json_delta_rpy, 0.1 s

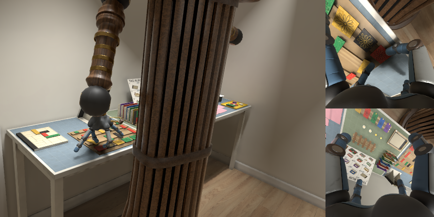R 534 -402 1246, 0 0 -100, 0 100 0, 195, tips 0 -110 179, 109 0 179, 0 109 179, -109 0 179. L 260 205 837, 1 -5 -100, -97 -24 0, 51, tips 0 36 165, 146 0 157, 0 -35 165, -146 0 157. Base. Camera -936 681 1470, 77 -56 -29, -56 -82 11

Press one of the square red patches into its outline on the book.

{"right": {"position": {"x": -0.4, "y": 0.0, "z": 0.1}}, "left": {"position": {"x": -0.1, "y": 0.1, "z": -3.6}}}
